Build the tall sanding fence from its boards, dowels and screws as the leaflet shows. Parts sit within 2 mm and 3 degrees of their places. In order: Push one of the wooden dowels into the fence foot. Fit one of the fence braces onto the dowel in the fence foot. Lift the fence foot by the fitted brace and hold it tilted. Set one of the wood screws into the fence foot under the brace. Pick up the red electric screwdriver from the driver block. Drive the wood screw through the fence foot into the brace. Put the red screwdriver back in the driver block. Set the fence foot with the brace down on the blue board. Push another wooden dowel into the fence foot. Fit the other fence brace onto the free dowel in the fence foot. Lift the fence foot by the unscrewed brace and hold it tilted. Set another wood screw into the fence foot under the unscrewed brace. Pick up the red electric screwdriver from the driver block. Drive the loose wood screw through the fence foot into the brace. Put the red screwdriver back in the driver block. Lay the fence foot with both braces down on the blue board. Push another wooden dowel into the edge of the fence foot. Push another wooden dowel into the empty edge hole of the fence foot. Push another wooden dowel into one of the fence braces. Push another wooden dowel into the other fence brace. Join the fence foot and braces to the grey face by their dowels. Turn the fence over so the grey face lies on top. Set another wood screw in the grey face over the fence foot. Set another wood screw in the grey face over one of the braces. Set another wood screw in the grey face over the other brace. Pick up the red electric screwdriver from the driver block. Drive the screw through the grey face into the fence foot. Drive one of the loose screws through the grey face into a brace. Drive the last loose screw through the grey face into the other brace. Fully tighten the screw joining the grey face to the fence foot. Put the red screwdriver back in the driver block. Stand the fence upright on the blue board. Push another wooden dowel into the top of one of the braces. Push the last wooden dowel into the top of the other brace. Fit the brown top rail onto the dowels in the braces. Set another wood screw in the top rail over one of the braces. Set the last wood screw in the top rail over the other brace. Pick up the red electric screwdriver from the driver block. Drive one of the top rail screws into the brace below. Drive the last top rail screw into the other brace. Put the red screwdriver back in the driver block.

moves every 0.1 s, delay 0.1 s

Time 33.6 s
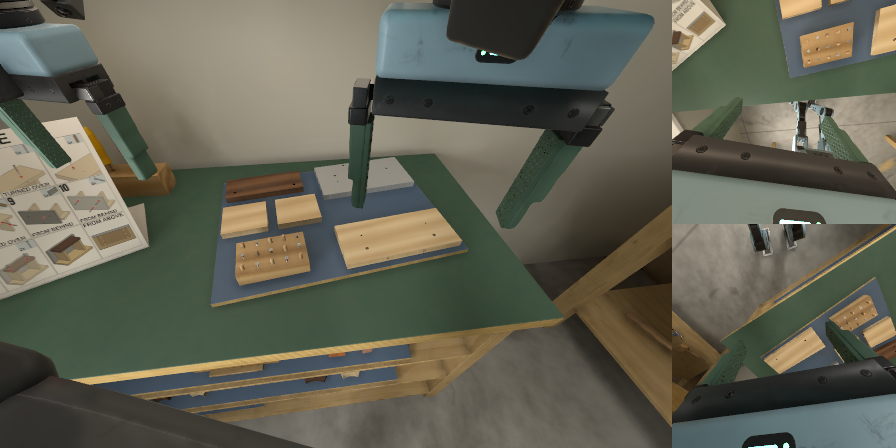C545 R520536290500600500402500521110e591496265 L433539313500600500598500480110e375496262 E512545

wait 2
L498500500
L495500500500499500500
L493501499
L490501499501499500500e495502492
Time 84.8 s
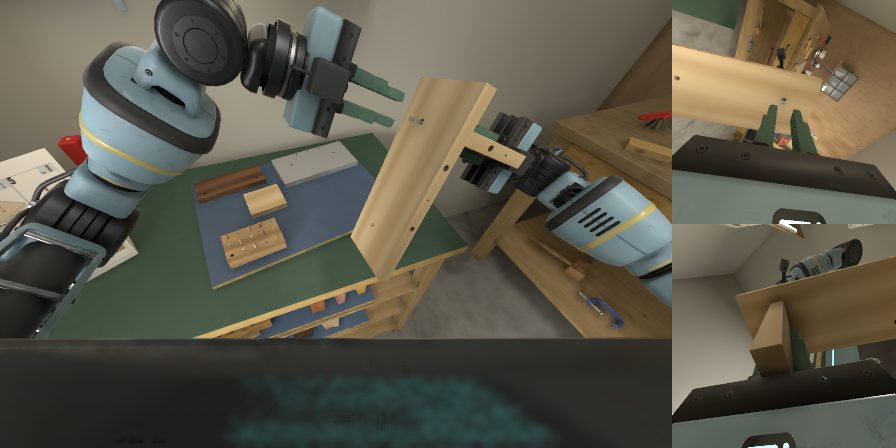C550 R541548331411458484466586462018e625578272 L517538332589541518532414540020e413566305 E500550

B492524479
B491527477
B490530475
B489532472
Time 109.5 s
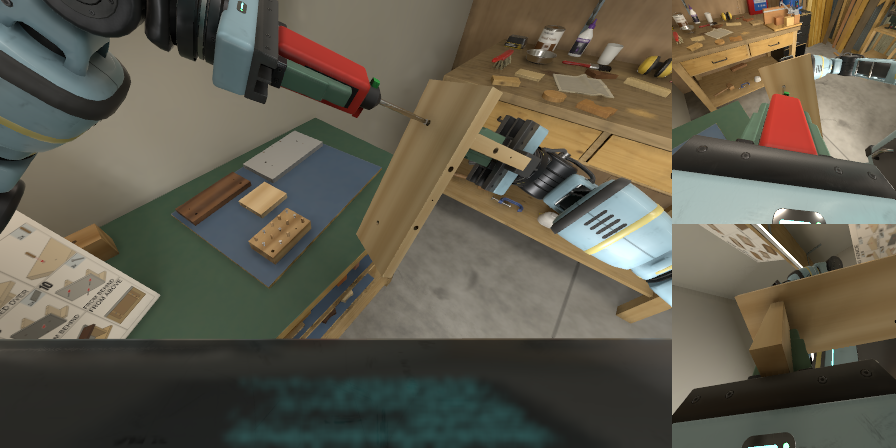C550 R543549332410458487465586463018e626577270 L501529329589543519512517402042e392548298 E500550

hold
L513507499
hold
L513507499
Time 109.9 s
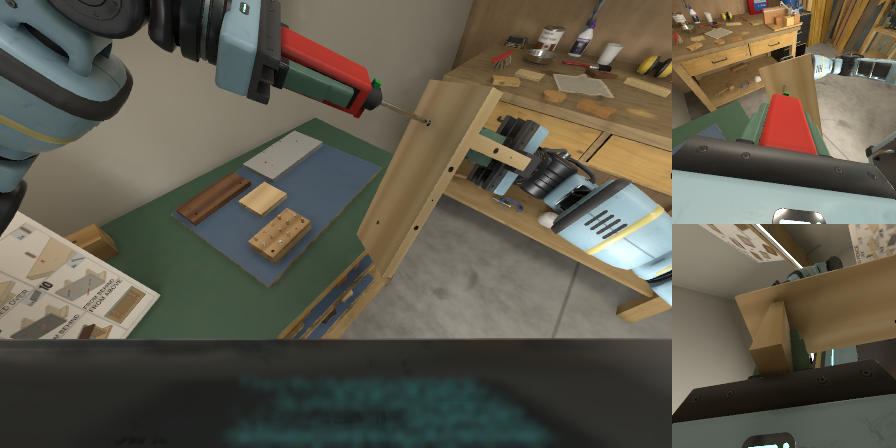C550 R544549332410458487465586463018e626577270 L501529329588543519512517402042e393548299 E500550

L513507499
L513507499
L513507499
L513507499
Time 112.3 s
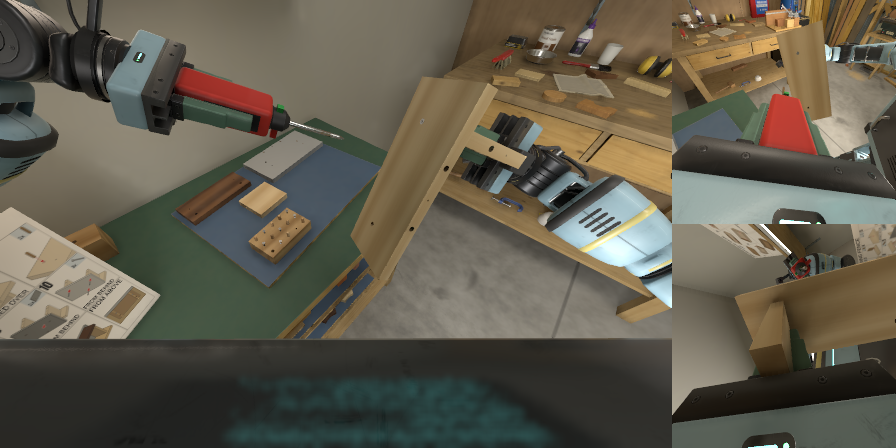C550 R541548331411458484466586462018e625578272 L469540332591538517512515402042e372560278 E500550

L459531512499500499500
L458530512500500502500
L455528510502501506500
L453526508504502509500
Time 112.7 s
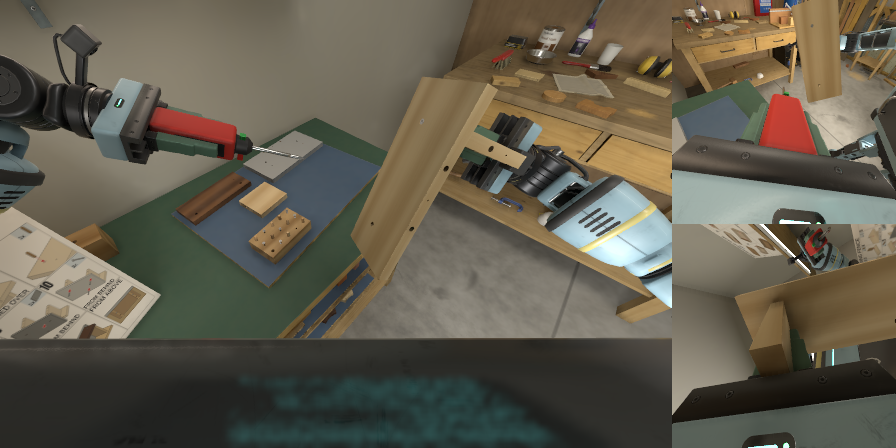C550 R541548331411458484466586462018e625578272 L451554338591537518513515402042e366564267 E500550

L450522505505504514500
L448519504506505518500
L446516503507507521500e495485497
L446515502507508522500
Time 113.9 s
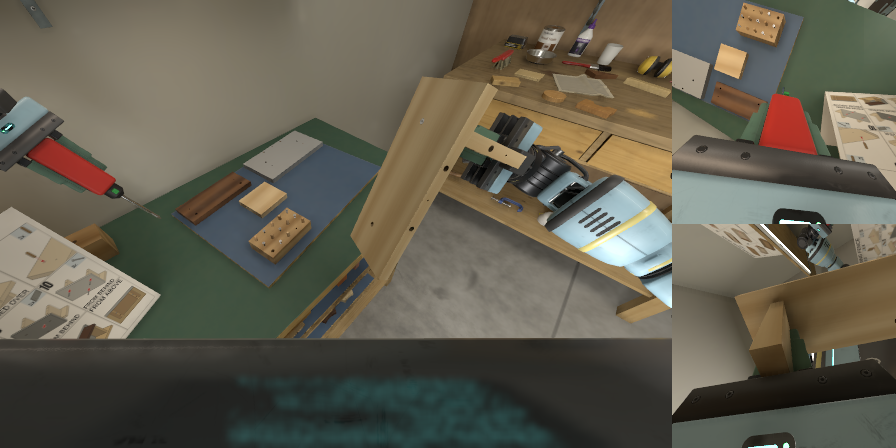C550 R541548331411458484466586462018e625578272 L382577341539592507457525413042e363554266 E500550

L443509501500512519500e502490506
L443508501499511517500e503491506
L443508501499509514500
L445506502499507512500
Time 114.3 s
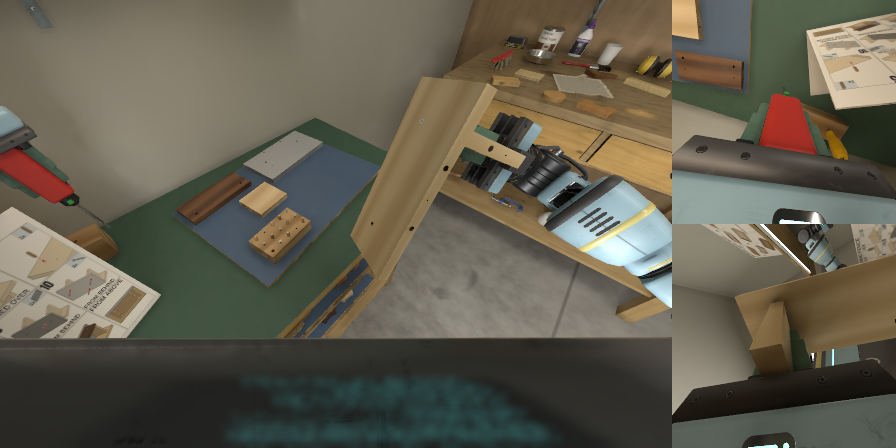C550 R541548331411458484466586462018e625578272 L357582341515599502437511423042e364551268 E500550

L452513501499505510500
L462520501500504508500
L477515501500502505500
L492505501
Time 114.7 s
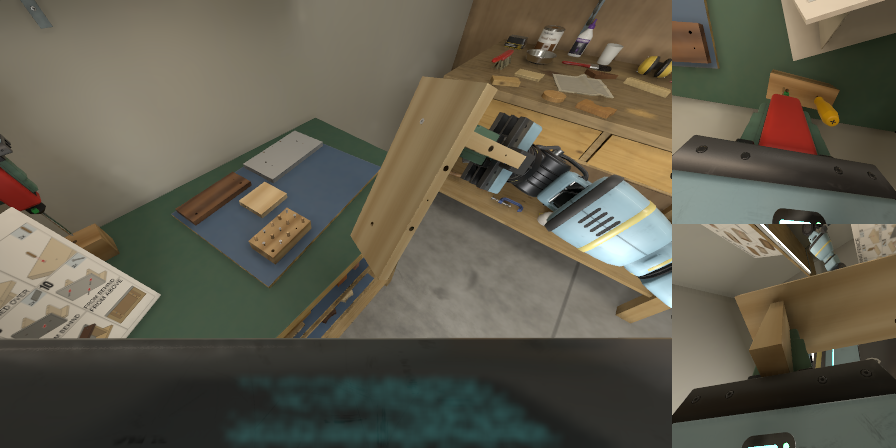C550 R541548331411458484466586462018e625578272 L337589341502600500430501428042e366550272 E500550

L500499501
hold
hold
hold
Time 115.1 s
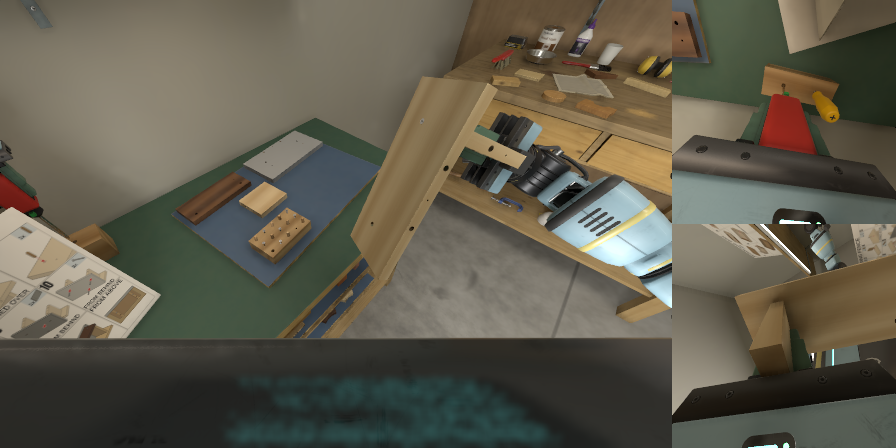C550 R541548331411458484466586462018e625578272 L335591341500600499430500429042e367550273 E500550

hold
L500505501
L500512501
L500518500
L500519499
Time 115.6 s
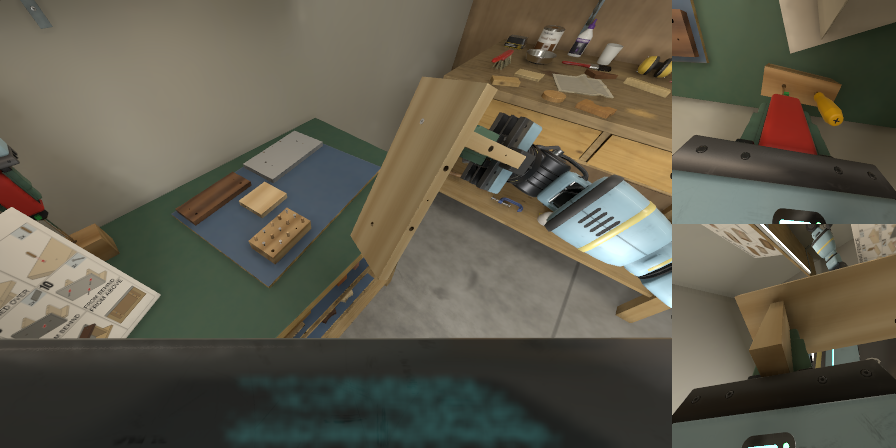C550 R541548331411458484466586462018e625578272 L335595341500600499430499429042e367551273 E500550

L500521499
L501523500
L501525500
L500524500500500499522
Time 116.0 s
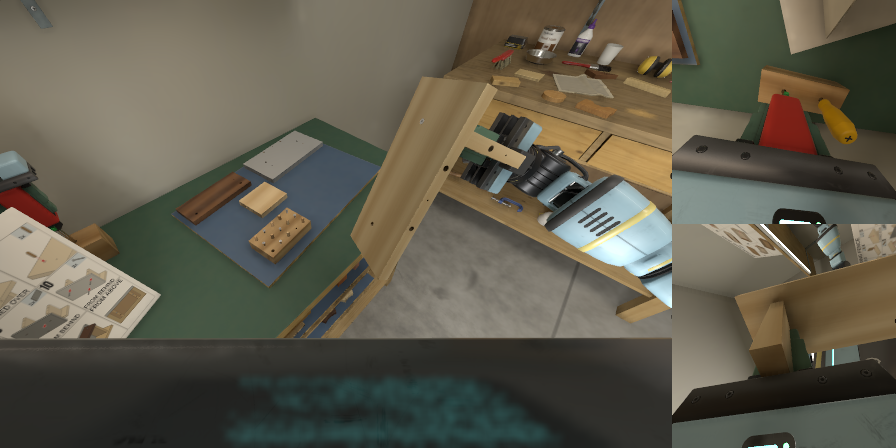C550 R541548331411458484466586462018e625578272 L335605341500600499430499428042e367555272 E500550

L500514500
hold
L500500499
hold
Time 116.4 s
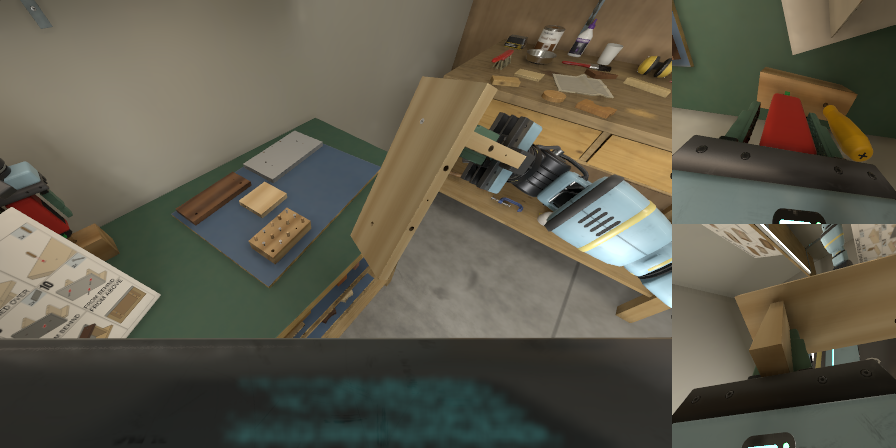C550 R541548331411458484466586462018e625578272 L335609341500600500430500428064e367557272 E500550

hold
L500500500
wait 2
L500476500
L500452500
L502442500501500501500
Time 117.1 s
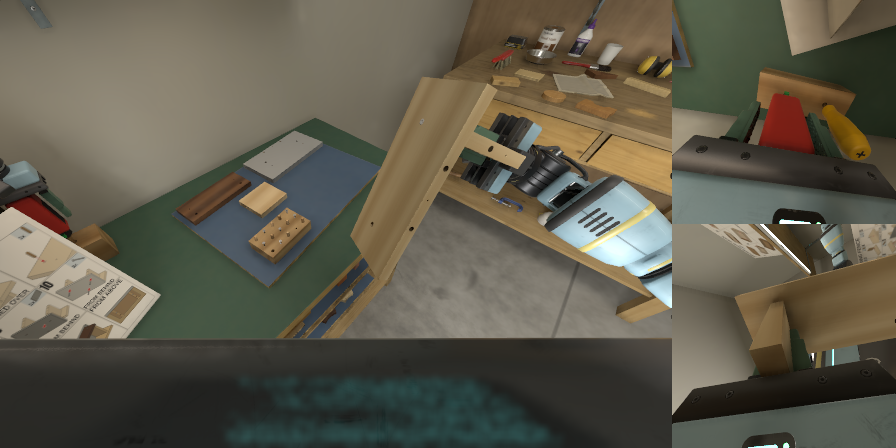C550 R541548331411458484466586462018e625578272 L335606341501600499430500429064e367556272 E500550

L509450501
L527474506e499492501
L545499512e500504499
L554511513e501511501
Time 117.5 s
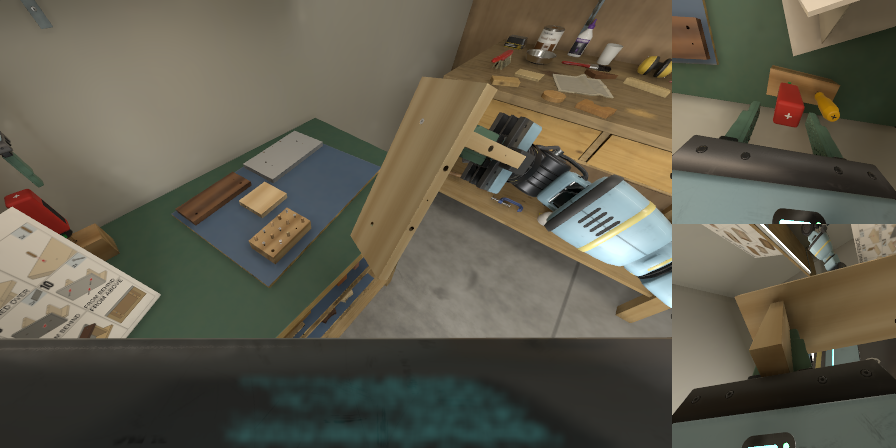C550 R541548331411458484466586462018e625578272 L340587343500600500430500429064e366550273 E500550

L556512513e504511504
L555512512500500499500
L554511513
L554512513
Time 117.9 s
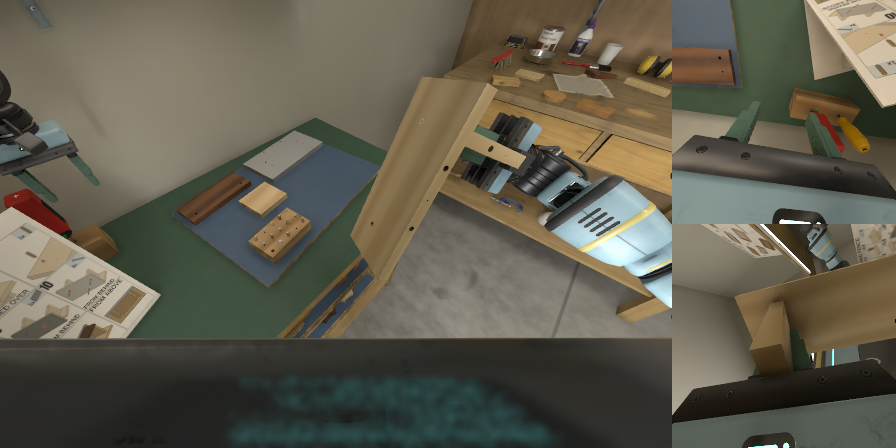C550 R541548331411458484466586462018e625578272 L363591348499600500430500429064e368554274 E500550

L554511513
L554511512
L551510511
L531506507
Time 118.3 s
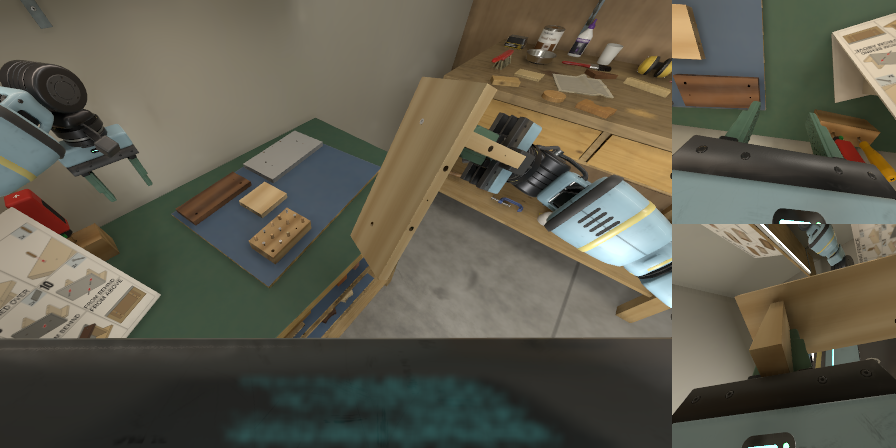C550 R541548331411458484466586462018e625578272 L387596354500600500430500428064e374559281 E500550

L510502503
hold
hold
hold
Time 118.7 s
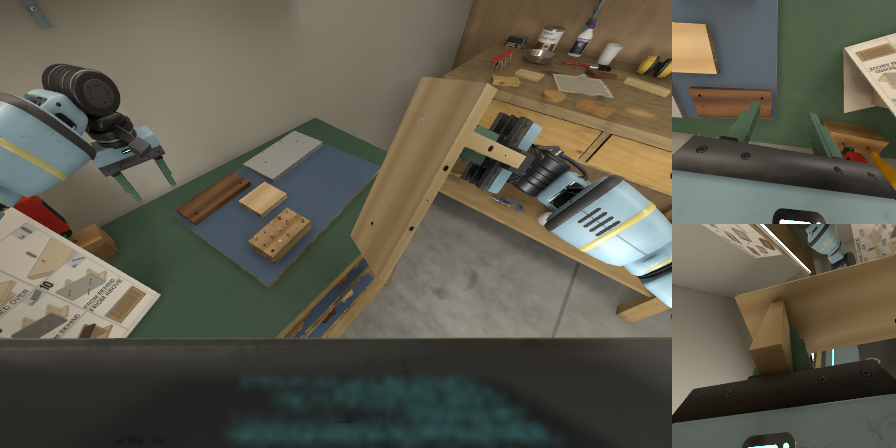C550 R541548331411458484466586462018e625578272 L395598356500600499430499429064e377560284 E500550

hold
B501499501
B502497503
B504493507
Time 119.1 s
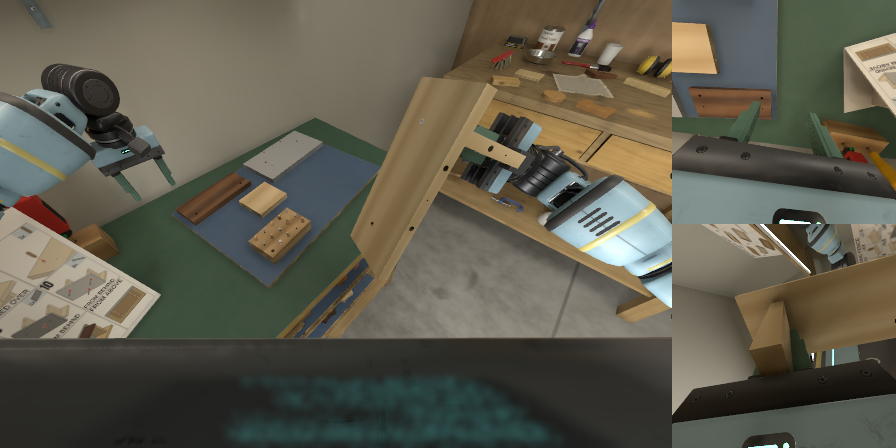C550 R541548331411458484466586462018e625578272 L395598356500600499430500429064e377560284 E500550

B506489511
B508485515
B510482519
B512479522
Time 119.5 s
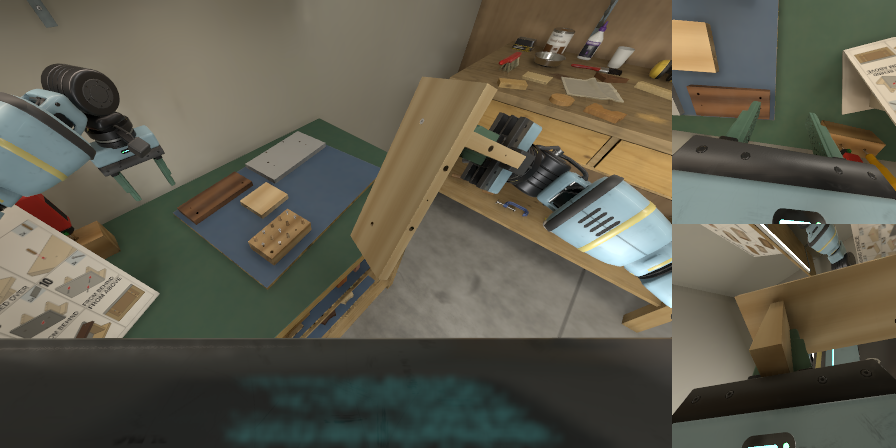C550 R541548331411458484466586462018e625578272 L395598356500600500430500429064e377560284 E500550

B513476525
B515474528
B517471531
B518469533
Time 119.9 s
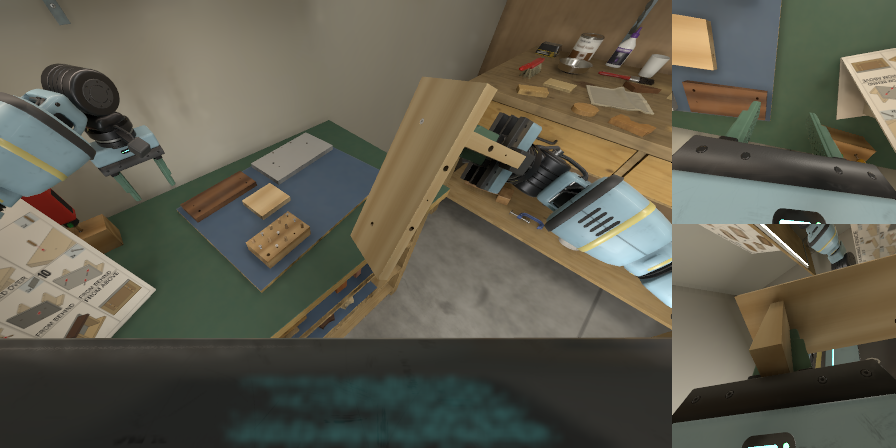C550 R541548331411458484466586462018e625578272 L395598356500600500430500429064e377560284 E500550

B519467535
B521465537
B522464538
B522463539
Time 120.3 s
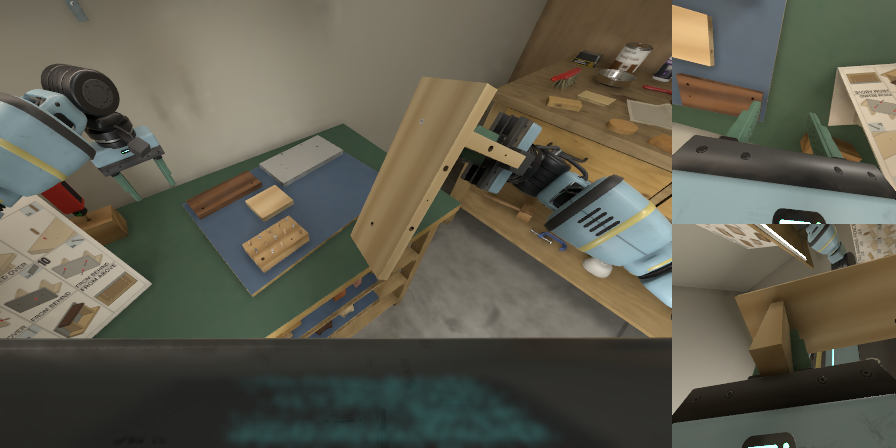C550 R541548331411458484466586462018e625578272 L395598356500600500430500429064e377560284 E500550

B522462540
B522462541
B522462540
L500500500 B522462539
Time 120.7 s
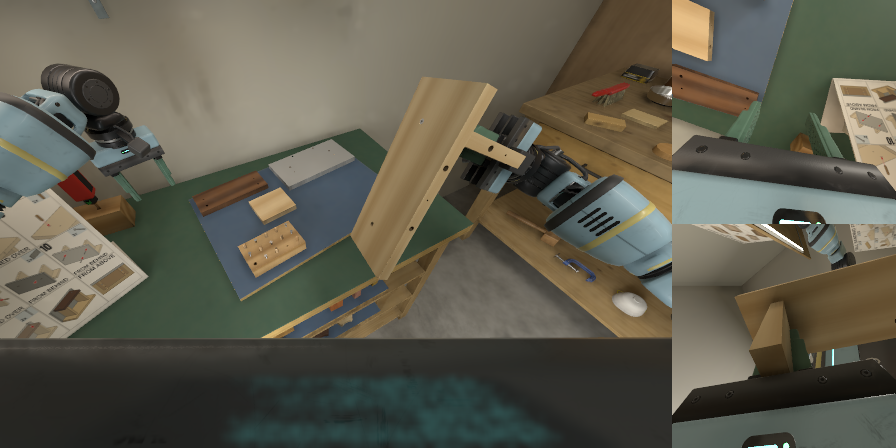C550 R541548331411458484466586462018e625578272 L395598356500600500430500429064e377560284 E500550

B522463539
B521465538
B520466536
B519468534
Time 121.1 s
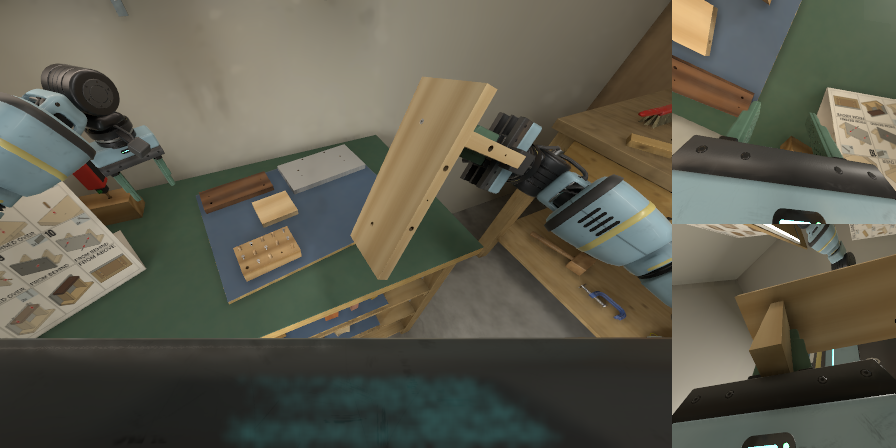C550 R540548331411458484466586462018e625578272 L395598356500600500430500429064e377560284 E500550

B518470532
B516472530
B514474527
B513477524
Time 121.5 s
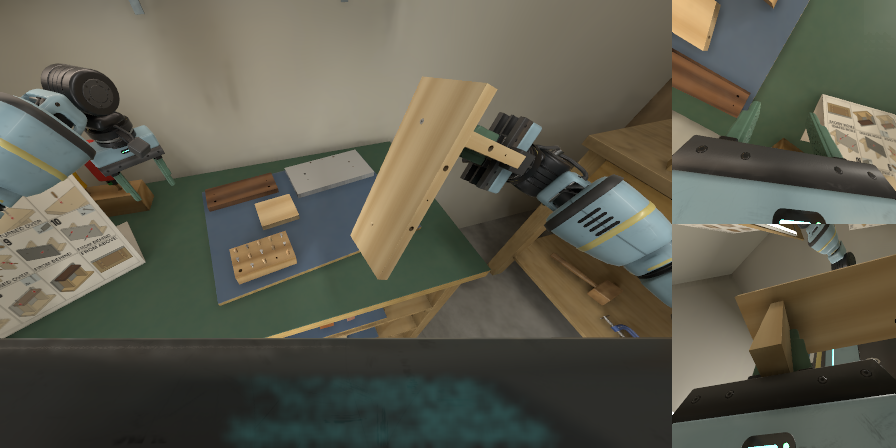C550 R541548331411458484466586462018e625578272 L395598356500600500430500429064e377560284 E500550

B511481520
B509484517
B507487514
B505491510
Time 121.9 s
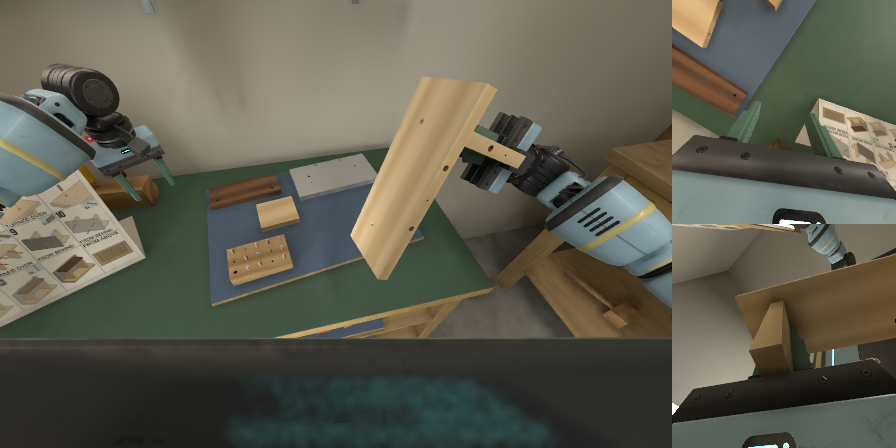C550 R540548331411458484466586462018e625578272 L395598356500600499430500429064e377560284 E500550

B503494506
hold
hold
hold
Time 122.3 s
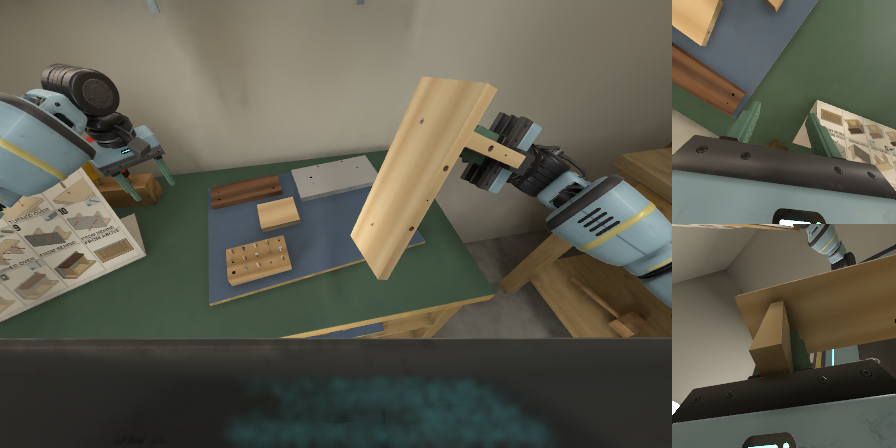C550 R541548331411458484466586462018e625578272 L395598356500600499430500429064e377560284 E500550

hold
hold
R500501501501501500500 L503501499500499500494
R498508503512505497500 L516510492500496500500
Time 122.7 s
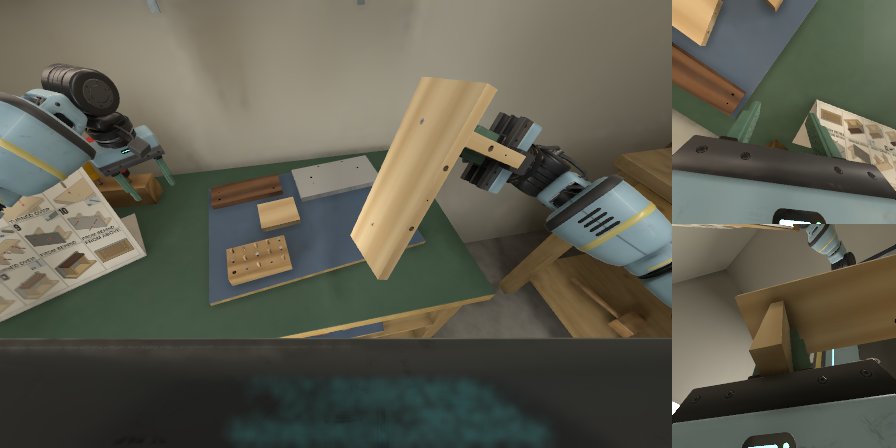C550 R541548331411458484466586462018e625578272 L395598356500600499430500429064e377560284 E500550

R497515507523508493500 L531519484500492500489
R496519509528509491500 L538523481500491500500
R497519509529508491500 L539522481500490499488
R497520509529506491500 L539522481500490499500
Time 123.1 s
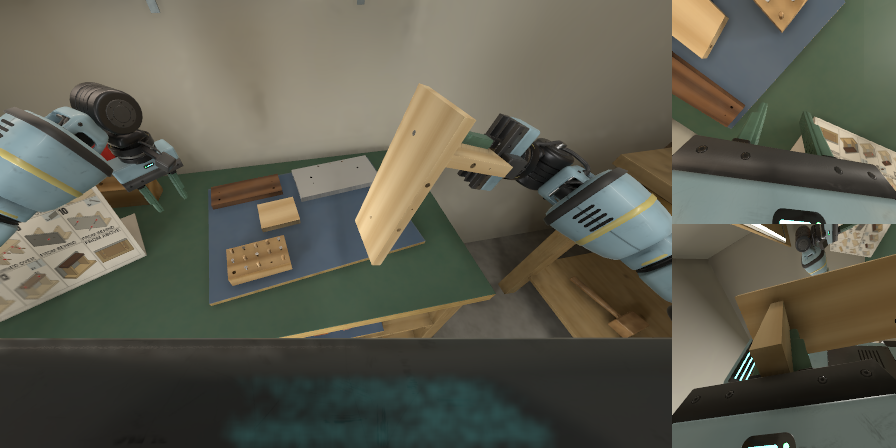C550 R540554333405473482474596492018e624577274 L406604351500600500437499422047e377565282 E500550

R497520509529504491500 L539523481500490499488
R497520510530503491500 L539523481500490499500
R497520510531501491500 L538524481500491499500
R498519509531499491500 L531529485500493500500
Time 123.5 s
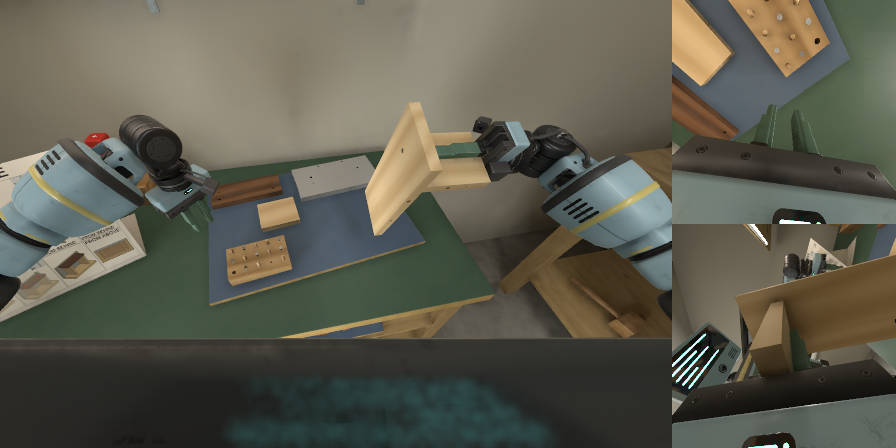C550 R539564338402497482490592537018e622576277 L423614343500600500450500413023e380573281 E500550

R498520509530497491500 L523532489499494500500
R498520509530496491500 L512523494
R498520509530494491500 L503509498
R499520509530492491500e494493510
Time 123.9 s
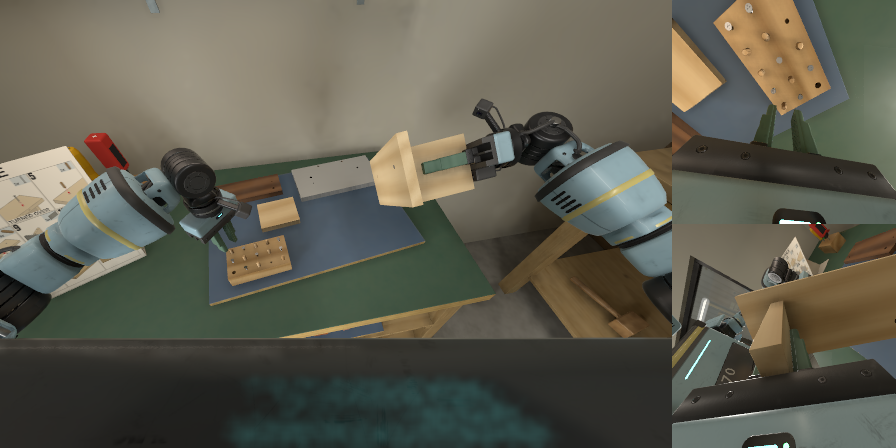C550 R538573342404520482500567574018e619575281 L433626338500600499458499409023e383580281 E500550

R499520509530491490500e494492510
R500519510530490490500 L500500500
R500519510529488490500
R500520510528486490500
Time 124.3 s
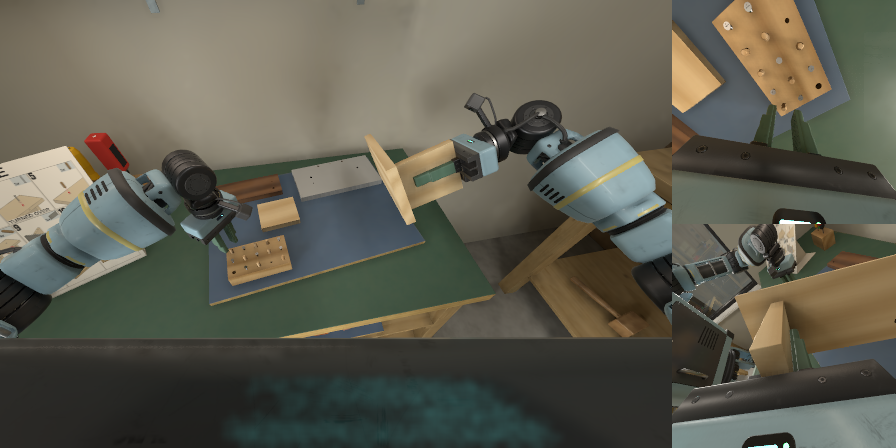C550 R538582346411543483495528596018e616572286 L433626338500600499458499409023e383580281 E500550

R500520509527485490500
R500519510527484490500
R500519510526482490500
R501518510524481489500
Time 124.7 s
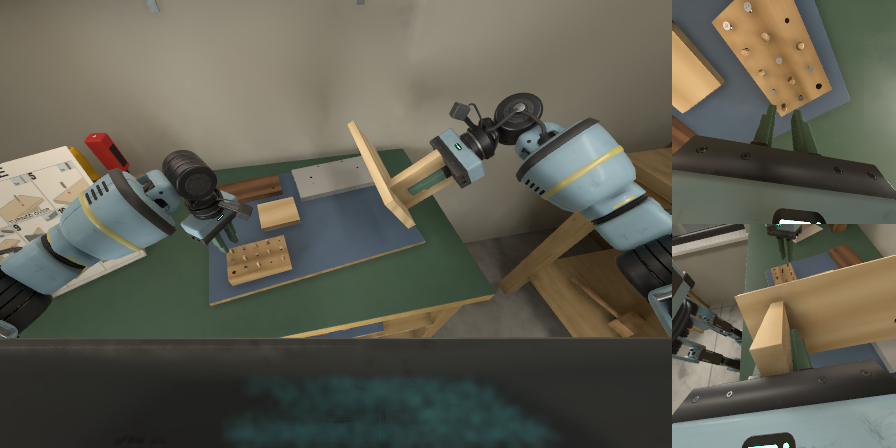C550 R538591350424563485474492596018e612571290 L433627338500600499458499409023e383580281 E500550

R501518510523480489500
R501518510522479489500
R501518510521477489500
R501518510519476489500
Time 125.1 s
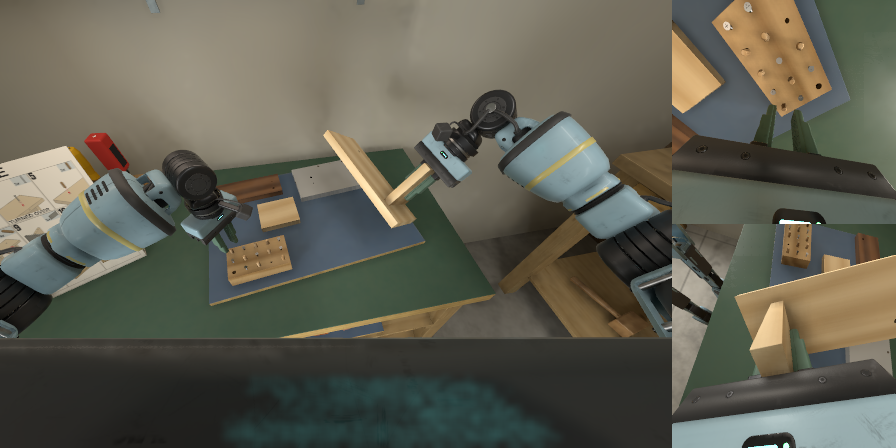C550 R538600355441580487443470576018e606569295 L433627338500600499458499409023e383580281 E500550

R501518510518476488500
R501517510517475488500
R502516511515474488500
R502517510512474488500
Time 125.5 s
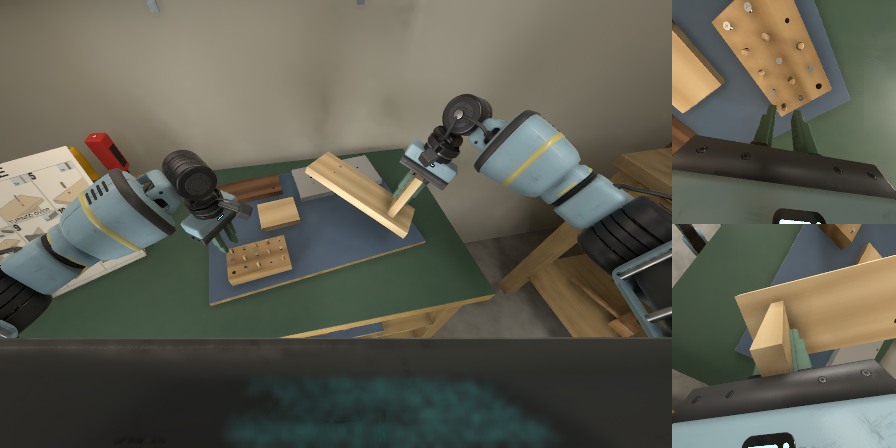C550 R539609359462592492414468540018e600567299 L433627338500600499458499409023e383580281 E500550

R501517510511473488500
R501517510510472488500
R501518510508473488500
R501526508505477489500
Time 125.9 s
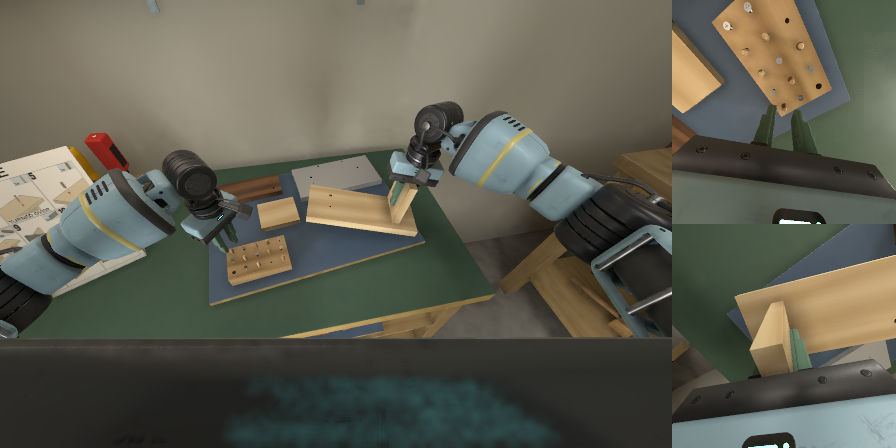C550 R540617364485599496401484496018e593565303 L433627338500600499458499409023e383580281 E500550

R501532507504481491500
R501523504502489496500
R500507501
hold
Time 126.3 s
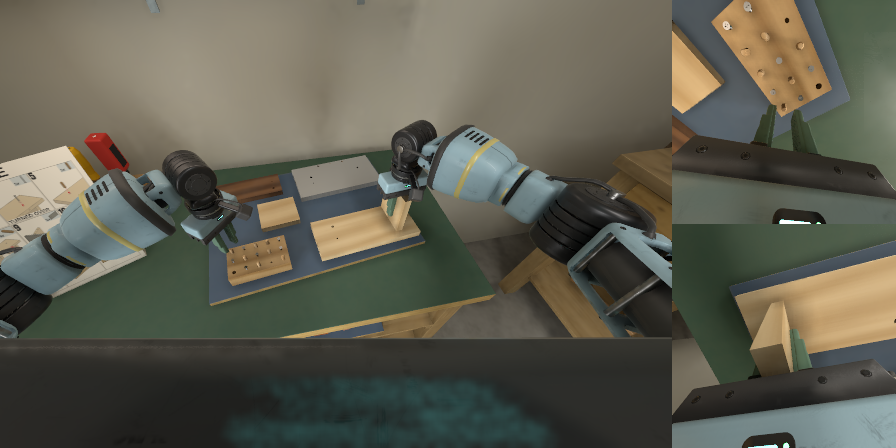C550 R541629366500600499405500468018e586567305 L433627338500600499458499409023e383580281 E500550

hold
hold
hold
R500499500500500500500
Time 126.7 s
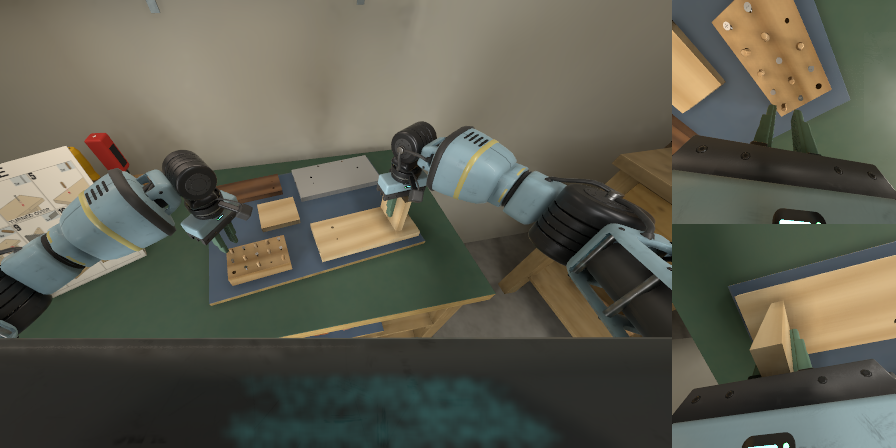C550 R541629367499600500405499468018e586567305 L433627338500600499458499409023e383580281 E500550

hold
R499498499
hold
R500498500 L500501500
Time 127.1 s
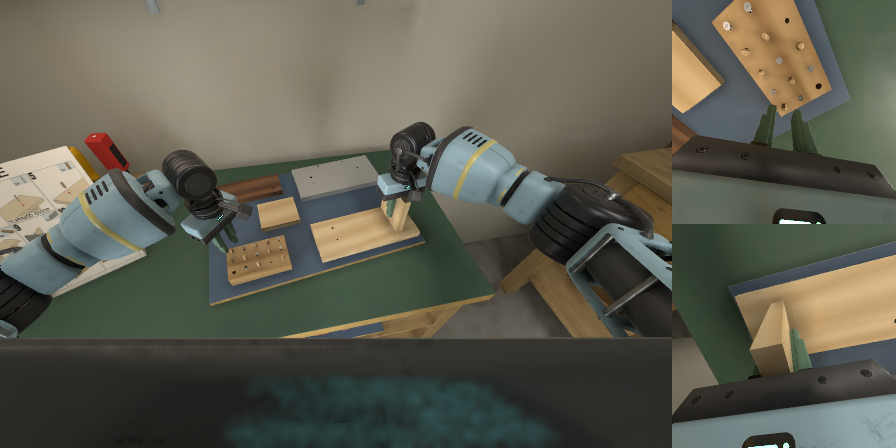C550 R541629366500600500405500468018e586567305 L433627338500600499458499409023e383580281 E500550

R500501500 L499506500501500500500
R499504500 L498512499
R499507499500500502500 L498514499
R499505499 L499513500
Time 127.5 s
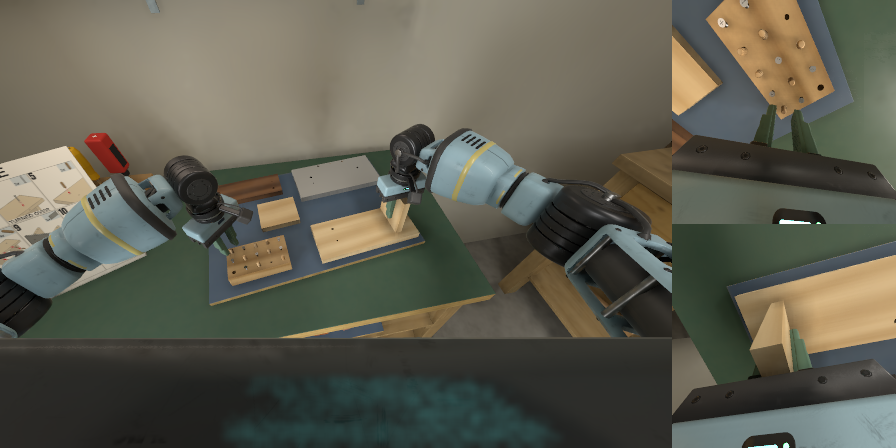C550 R540631367500600500405500468018e585567305 L432630338500600500458500409023e383581280 E500550

R500502499 L500508500
hold
hold
R499501500500500500522 L500500500500500500478
